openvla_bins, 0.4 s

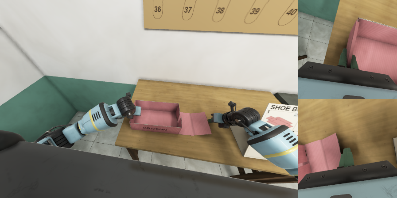R 391 138 625, -11 29 95, 98 21 5, 0. L -97 96 657, 4 30 95, 99 8 -7, 6. Base. Camera 594, 0 -67 -74

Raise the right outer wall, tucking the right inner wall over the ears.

102 127 131 133 97 155 1 128 128 128 128 128 128 15 128 128 128
